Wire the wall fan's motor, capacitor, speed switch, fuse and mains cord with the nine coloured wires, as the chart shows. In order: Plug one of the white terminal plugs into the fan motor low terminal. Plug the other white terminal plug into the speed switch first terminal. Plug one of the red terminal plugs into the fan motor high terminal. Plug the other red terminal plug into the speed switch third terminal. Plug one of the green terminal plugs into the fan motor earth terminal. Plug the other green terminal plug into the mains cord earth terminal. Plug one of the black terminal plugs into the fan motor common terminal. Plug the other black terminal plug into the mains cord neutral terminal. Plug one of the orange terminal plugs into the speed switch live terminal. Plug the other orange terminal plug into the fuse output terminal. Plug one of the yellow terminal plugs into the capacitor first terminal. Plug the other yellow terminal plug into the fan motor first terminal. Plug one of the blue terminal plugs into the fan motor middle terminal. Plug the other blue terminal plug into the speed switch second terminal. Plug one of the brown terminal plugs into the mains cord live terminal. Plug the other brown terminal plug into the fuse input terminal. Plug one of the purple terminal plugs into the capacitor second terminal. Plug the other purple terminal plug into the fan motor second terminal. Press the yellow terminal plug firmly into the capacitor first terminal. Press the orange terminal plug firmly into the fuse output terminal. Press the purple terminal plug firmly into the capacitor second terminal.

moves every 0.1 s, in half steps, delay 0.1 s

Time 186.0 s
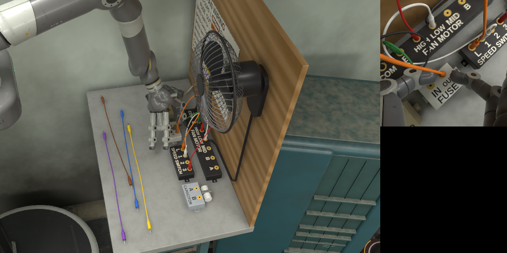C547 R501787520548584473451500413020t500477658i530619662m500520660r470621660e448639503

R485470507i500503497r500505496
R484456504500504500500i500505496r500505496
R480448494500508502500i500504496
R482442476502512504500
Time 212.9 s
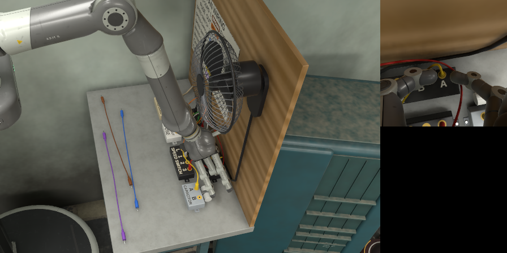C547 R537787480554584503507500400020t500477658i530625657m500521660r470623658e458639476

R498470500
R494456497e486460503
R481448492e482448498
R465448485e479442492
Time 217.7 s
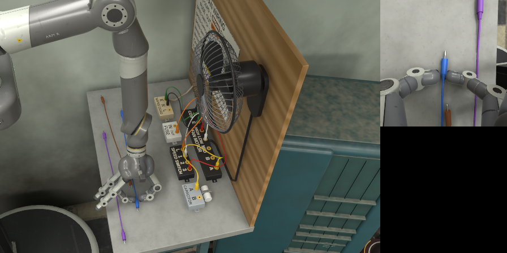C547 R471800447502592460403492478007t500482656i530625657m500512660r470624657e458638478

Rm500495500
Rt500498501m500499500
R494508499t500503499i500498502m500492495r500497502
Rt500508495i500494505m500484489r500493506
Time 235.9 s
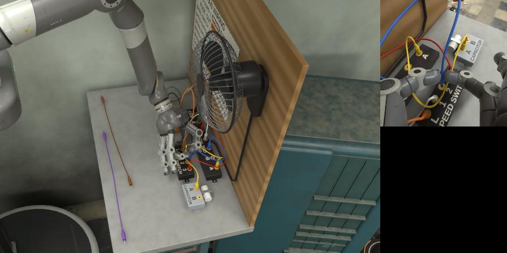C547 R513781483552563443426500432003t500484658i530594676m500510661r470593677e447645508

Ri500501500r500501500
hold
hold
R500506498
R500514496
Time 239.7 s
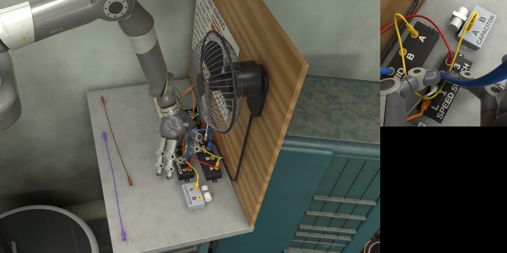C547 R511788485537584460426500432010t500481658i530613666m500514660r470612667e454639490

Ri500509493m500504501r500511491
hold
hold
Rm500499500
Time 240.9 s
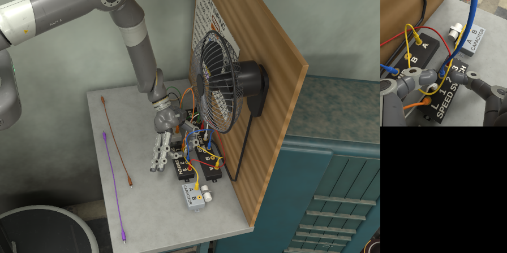C547 R509782487550568446426500432020t500477658i530625657m500520660r470623659e447642507

R487472513494500495500t500501500
R493482505
R498494502
hold
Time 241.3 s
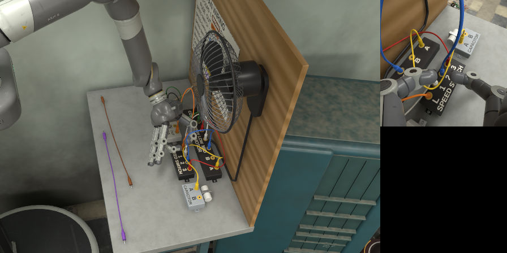C547 R508778489551566444427500432019t500478658i530625657m500520660r470623659e445639509

hold
R491494507
R480484518
R467472531
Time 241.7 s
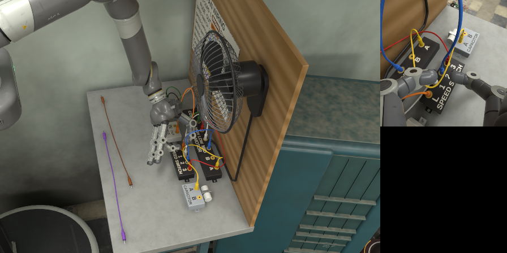C547 R506776491551566444426500432019t500478658i530625657m500520660r470623659e443637510

R454462544
R440462557506504501500e470456515
R432466564510506501500e471456511
R423478569514508503500
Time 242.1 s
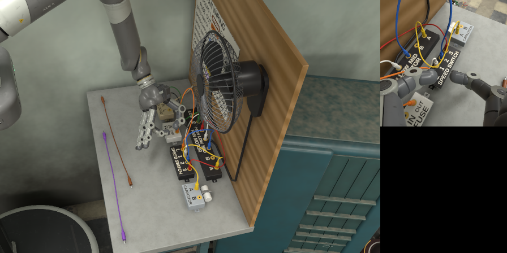C547 R493768502550568446425503434019t500478658i530625657m500520660r470623659e437628514

R416492576518510506500
R412502582521512508500
R410510584525512510500
R410510582527514513500
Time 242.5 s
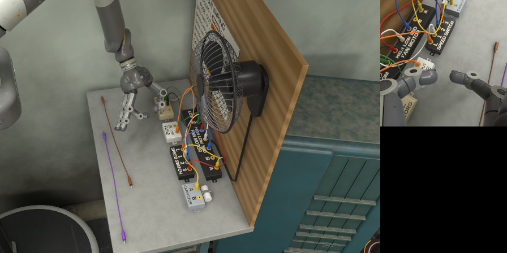C547 R474768520542579455420509441019t500478658i530625657m500520660r470623659e430622517

R410510584531514515500e493480493
R410510584535514517500e500478484
R410510582538514520500e502480482
R410510582540512522500
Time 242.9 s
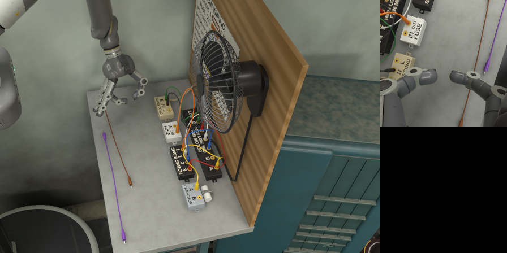C547 R453770539528592473413512452019t500478658i530625657m500520660r470623659e428618516

R412512580540512524500
R419518575542514528500
R429524566541514530500
R447538549542512528500
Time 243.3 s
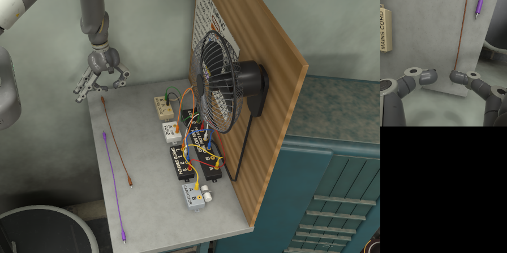C547 R434774556509600499407508465019t500478658i530625657m500520660r470623659e431617513

R463552535540510528500
R476558520536510527500
R487558511534510527500
R494544503530510523500
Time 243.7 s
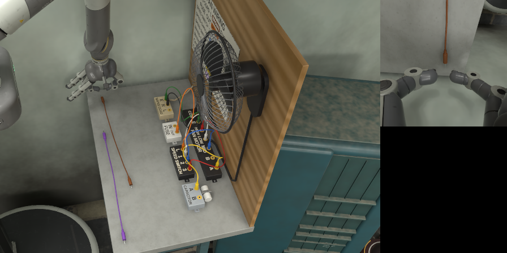C547 R427786563490596525404497474019t500478658i530625657m500520660r470623659e438627511

R498528500524508518500
hold
R504504498506500505500
hold
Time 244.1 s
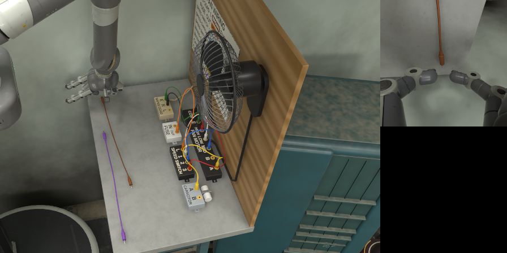C547 R427790563483592536403491476019t500478658i530625657m500520660r470623659e442632508

hold
R500514496500496500500
R503530490500492500500
R505542488500490500500e512538503
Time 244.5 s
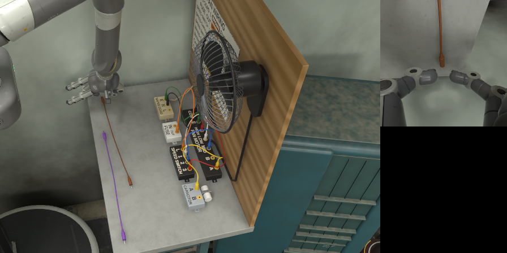C547 R427793562482592535404491473019t500478658i530625657m500520660r470623659e445636506

R505542490500490500500e503534514
R500532496500490500500e496528520
R502520500500492500500e495516516
R500510498e497508508
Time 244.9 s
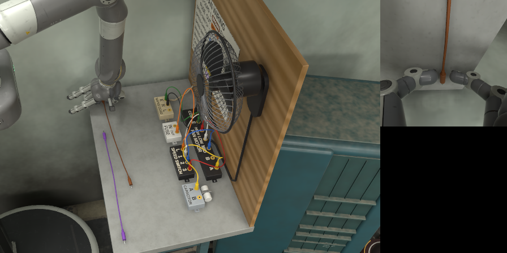C547 R428800561479592534406491466017t500479656i530625657m500520660r470623659e445641510

R498508498500498500500t500498502e500508504
hold
Rt500497504
Rt500501503m500495500
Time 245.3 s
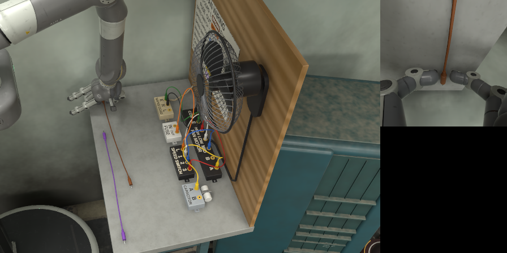C547 R428800561479592534407492465017t500480656i530625657m500520660r470623659e445642510

Rt500502503
Rt500502502m500495500r500502498
Rt500502502m500495500
Rt500502502m500495500
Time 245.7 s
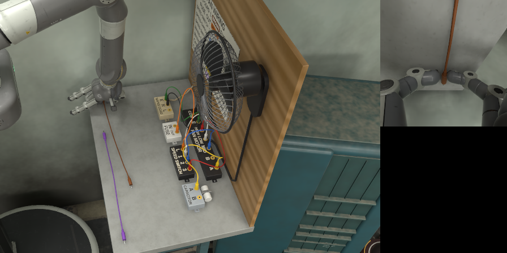C547 R428800561479592534407492465009t500482656i530625657m500514660r470622659e445641510

Rt500502502m500495500
Rt500503501m500495499
Rt500503501m500495499
Rt500501500i500499501m500495497r500502498
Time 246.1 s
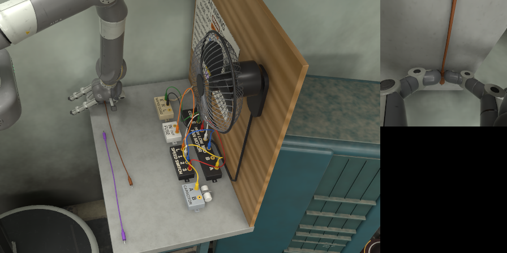C547 R428799561479592534407492465004t500484657i530625657m500511661r470622659e445641510

Rt500506497i500496503m500487492r500499501
Rt500511493i500492507m500479485r500495504
Rt500513493i500493506m500478484r500492506
R496506498i500492506m500477484r500491506
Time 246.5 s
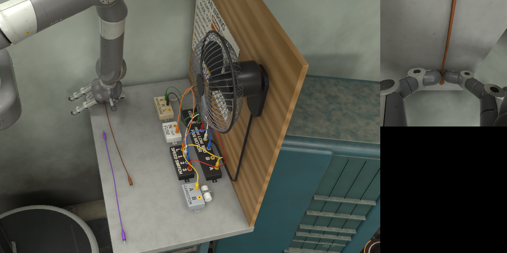C547 R428800561479592534407492465004t500483656i530619662m500510660r470617664e445641510

R496500498i500492506r500492506
R496494498t500513493i500492506r500492505
R496480498i500492505r500492505
R498470500t500511495m500481488r500493504
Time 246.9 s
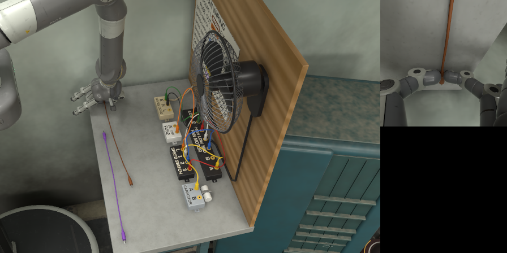C547 R428798561479592534407491465003t500483657i530609669m500510660r470606671e444639510

R498474500t500507497i500495503m500486492r500492505
R500482500t500506497i500494503m500489493
Rr500496502
Rr500500499
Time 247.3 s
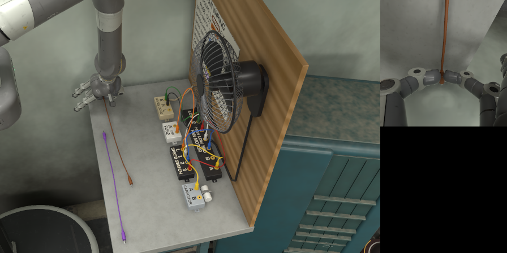C547 R428794561479592534407491465003t500483658i530601674m500510661r470599675e442635511

Ri500496502r500501499
Ri500496502r500499500
R500498500500500498500r500496501
R504492500501496494500e501490494
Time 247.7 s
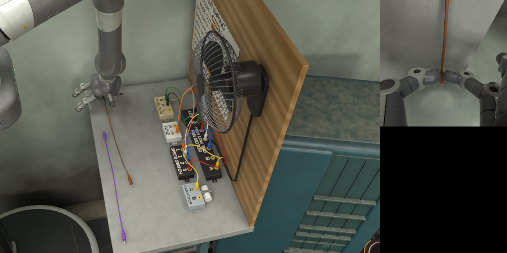C547 R428793561479592534407492465003t500483658i530597676m500510661r470597675e442635510

R508482499499492488500e494478495
R512468497498490482500e475460510
R516454496496488480500
R527436495493486473500t500507496i500499500m500488493r500500501
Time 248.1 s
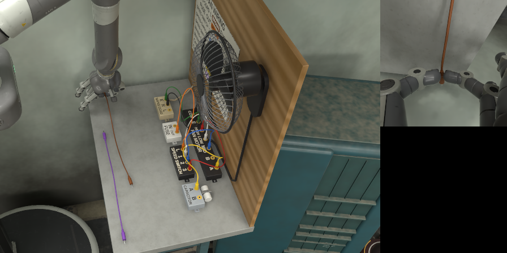C547 R431787560488594532409503458003t500483658i530597676m500510661r470595676e437626512

R535424493489484467500
R549426493483484464500i500499500
R565438488478484462500t500509494i500499500m500486491r500499500
R590458484472482461500t500510494m500484490
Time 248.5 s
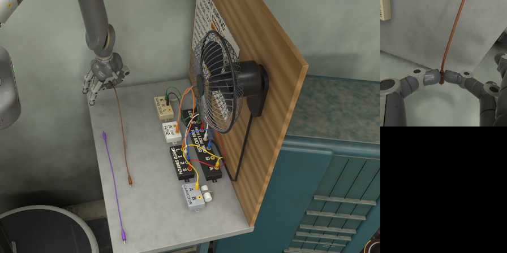C547 R442771558510597520418520446003t500483658i530595676m500510661r470595677e417610520

R604474486466482461500t500512493m500482488e481498514
R614484483462484460500t500513492m500480486e492520523
R612490483459484464500t500514491m500478485e501534528
R616492481455486466500e507546531
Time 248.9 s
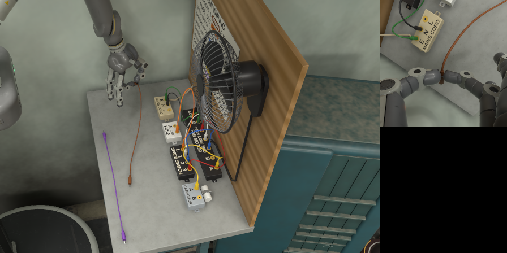C547 R466767553535593497433523429003t500483658i530594676m500510661r470594676e416612523

R614494481453486467500t500516490m500476484
R606502484454484472500
R596510485456484474500
R572530487462486478500
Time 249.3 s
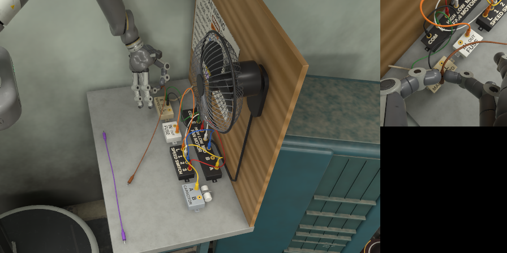C547 R490767549555579473446509416003t500484658i530594676m500510661r470594676e419627530

R547548492469488483500
R524556496483494490500
R513556495494498495500
R507544495t500515491m500475483
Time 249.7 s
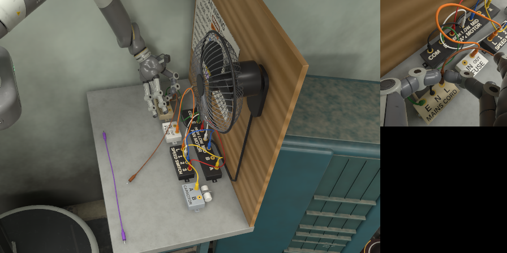C547 R497778547561571465451499413003t500484658i530594676m500510661r470594676e420643536

R502528498
R500512502t500514492m500476484
Rt500511494i500498501m500481488r500498501
Rt500508496i500497501m500486492r500497501
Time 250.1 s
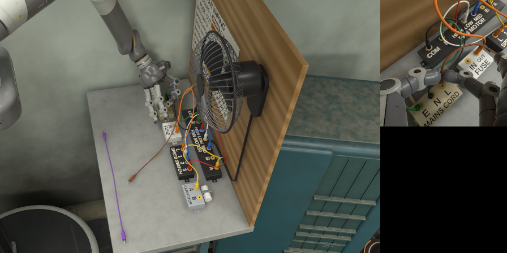C547 R497781547562570465451500413003t500483659i530594676m500509662r470594676e420647537

Rt500509495i500498501r500498501
R500502500i500501500r500501500
R500510498
R500518496
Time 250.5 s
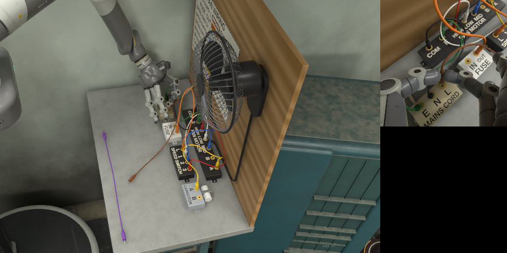C547 R497782547562570465451500413003t500483659i530594677m500509662r470594677e421647537

R500516496
R498512500
R498510500
R498508502
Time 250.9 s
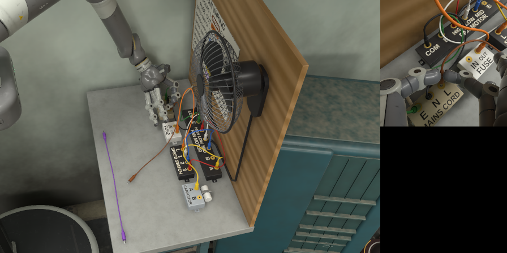C547 R497785547562570465451500413003t500483659i530594677m500509662r470594677e421650537

R494506503503500506500m500485491
R487506505507500513500t500511494m500483489
R483506506510500519500t500513492m500481487
R481508508512500523500t500514492m500479486
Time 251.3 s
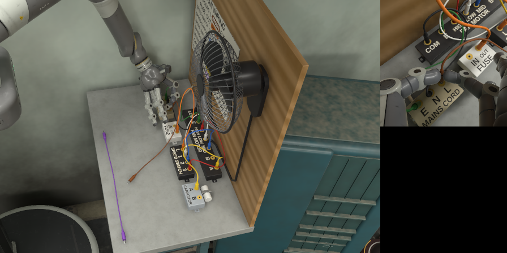C547 R495785548556576468451500413003t500483659i530594677m500509662r470594677e424646534

R485510507514500525500t500515491m500477484
R492512501514500523500t500517489m500475482
R498514500509500515500
R496518500
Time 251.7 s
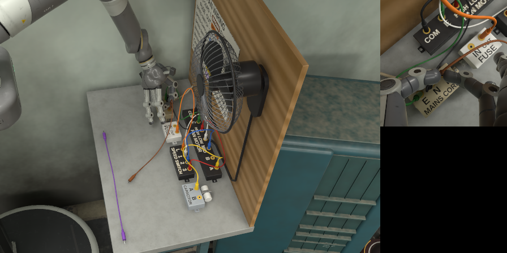C547 R494786549544586475451501413003t500483659i530594677m500509661r470594677e432642526

R496522500
R498524500
R500522498
R500518496
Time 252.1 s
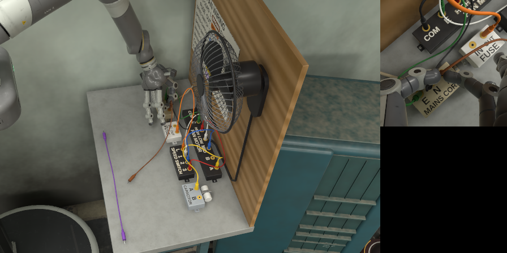C547 R493788549544586476451501413003t500483659i530594677m500510661r470594677e433643526

hold
hold
R500510496
R500506496
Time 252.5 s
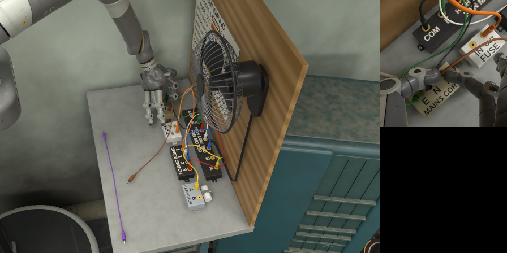C547 R493788549544587476451501413003t500483659i530594677m500509661r470594677e433643526

R500502498
R500498498
hold
hold
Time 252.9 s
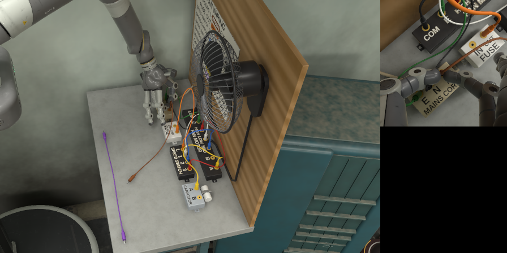C547 R493788549543587476451500413003t500483659i530594677m500509661r470594677e433643525

Rt500515490i500503498m500478484r500503498
Rt500507495i500515492m500490492r500515492
Rt500497499i500522487m500505497r500524486
Rt500494500i500525483m500511499r500521486
Rt500493500i500517487m500512500r500515489
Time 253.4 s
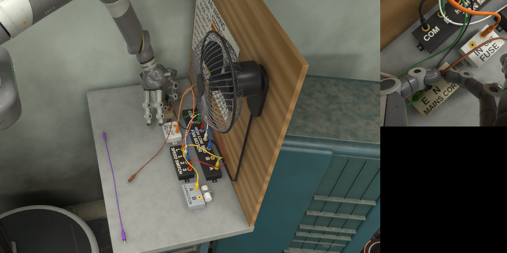C547 R494788548544587475451500413005t500483658i530611667m500511659r470613667e433643525

Rt500494500i500510492m500508501r500509492
Rt500496499
hold
R498496500r500505496
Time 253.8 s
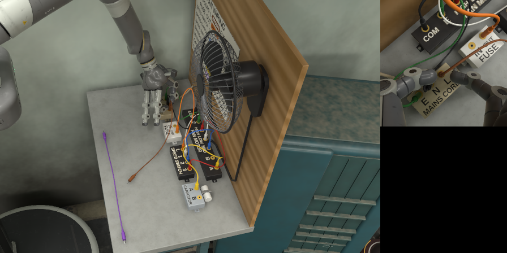C547 R494788548544587475451500413021t500476658i530625657m500521660r470621661e433643525

R496490502r500505496
R489480505
R483466508t500501500m500499500
R480454500
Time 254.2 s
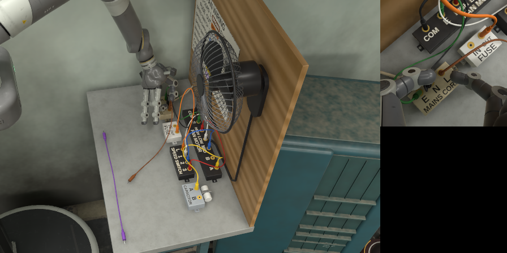C547 R492785549543587475451500413022t500475658i530625657m500521660r470624657e431639525

R477450484t500502500
R476448462500500498500t500502500
R476448439500504496500
R473456423501512488500
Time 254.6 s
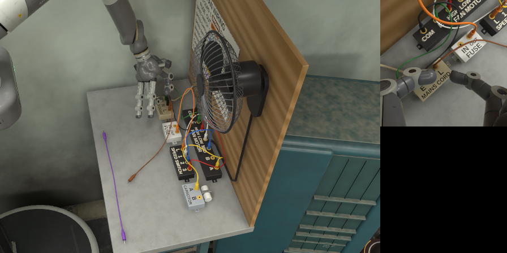C547 R487773544545586476451501413020t500477658i530625657m500520660r470625657e426625523

R470470417502524478500
R468484413505532470500
R470498411509536469500
R471508403513542471500
